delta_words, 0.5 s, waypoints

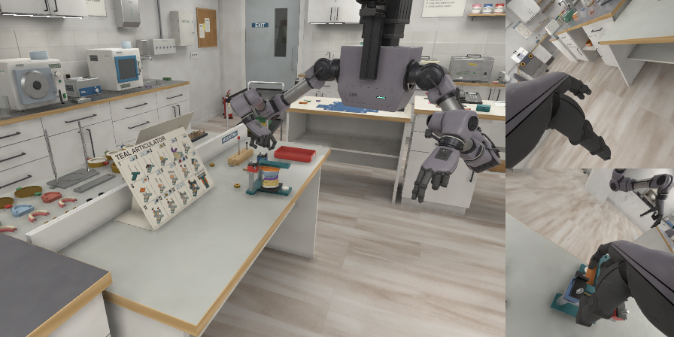R 43 482 1433, -1 100 2, 89 2 -45, 32, tips 15 14 111, 24 79 112, 5 43 73, -11 40 66, -27 38 59. L 518 436 909, 0 100 0, 76 0 65, 96, tips 15 10 124, 26 -103 125, 5 -104 125, -11 -40 66, -27 -37 59. Base. Camera 650, 0 37 93, 100 0 0

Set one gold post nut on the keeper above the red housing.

R up 19 tipaway 0 close 1t500500501i500501502m500500502r500500500l500500500 L right 0t500500500i500500500m500500500r500500500l500500500 B500500500
